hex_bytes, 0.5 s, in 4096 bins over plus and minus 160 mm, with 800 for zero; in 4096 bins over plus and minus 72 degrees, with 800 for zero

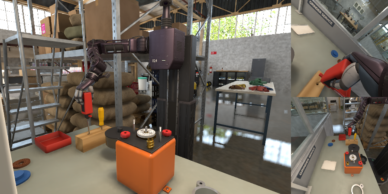R -295 167 759, 0 100 0, -61 0 -79, 36, tips 12 11 105, 18 60 106, 3 60 105, -11 59 103, -23 54 92. Base. Camera 409, 0 18 98, 100 0 0

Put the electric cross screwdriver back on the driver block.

7C5827804800800800BD7800800800800800800800800800800800800800800800800800800
